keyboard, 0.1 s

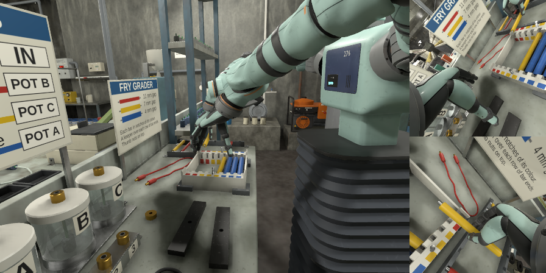R -1 249 899, 28 96 -6, -94 28 20, 12, tips 12 26 105, 18 49 106, 4 51 105. L 14 185 546, 0 100 0, 85 0 -53, 81, tips 13 10 103, 18 -89 104, 3 -90 105. Base. Camera 1229, -1 26 97, 100 4 0

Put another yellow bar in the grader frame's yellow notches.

R> d4 s22 k1 l2 x12
